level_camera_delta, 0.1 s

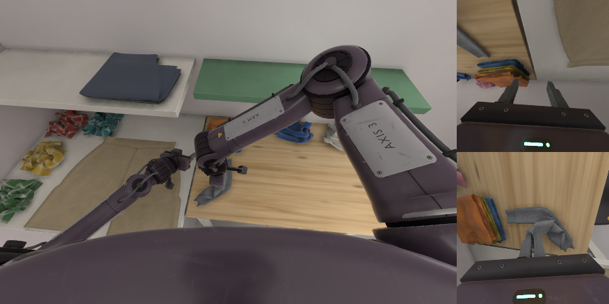R -33 628 285, 4 96 27, -4 27 -96, 4. L -188 643 389, 20 65 74, -96 -1 27, 60. Base. Head 0 58. Camera 756, 0 85 53, 100 0 0

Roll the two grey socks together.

R507523518494501502502 L500500500 B500500500
